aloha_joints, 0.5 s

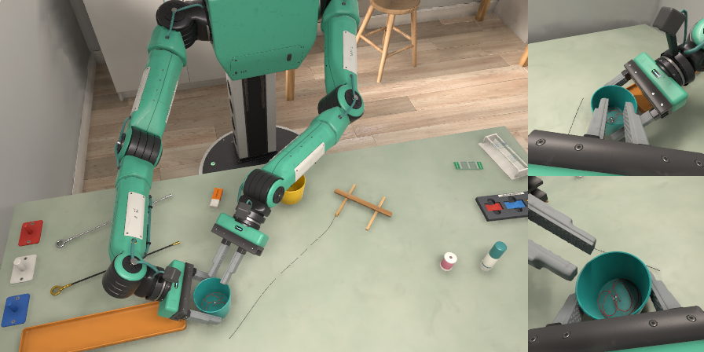R joints 65 27 -29 36 -88 85 -79, 825 -315 832, 24 79 -57, 96 -29 0, 76. L joints 72 -16 -62 44 -133 36 8, 800 -296 895, 60 -65 -47, -74 -67 -1, 22. Torso joints 504. Camera 1237 -298 1722, -62 15 -77, 27 96 -3
[1.258, -0.278, -1.088, 0.760, -2.326, 0.633, 0.138, 0.20, 1.141, 0.469, -0.502, 0.627, -1.544, 1.488, -1.383, 0.69, 0.504]

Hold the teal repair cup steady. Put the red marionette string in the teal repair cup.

[1.303, -0.103, -1.063, 1.188, -2.349, 1.164, 0.391, 0.90, 1.140, 0.469, -0.504, 0.627, -1.546, 1.488, -1.382, 1.00, 0.504]
